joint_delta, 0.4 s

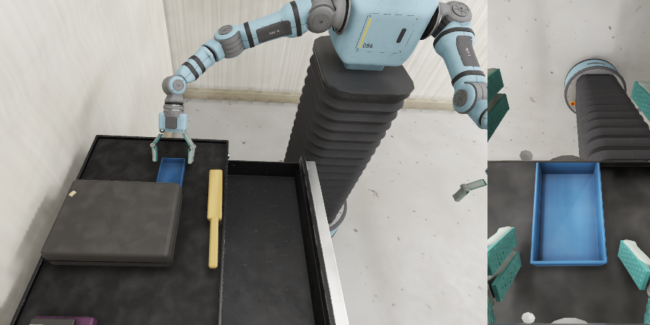R joints -4 71 50 113 -45 -57, 377 -656 989, 67 -1 -74, -1 -100 0, 100. L joints 67 0 46 0 -113 0, 552 212 1075, 0 0 -100, 0 -100 0, 120. Torso joints 459. Camera 986 -474 1714, -64 5 -76, 0 100 6

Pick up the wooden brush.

R540556571360402708500 L500500499501501500500
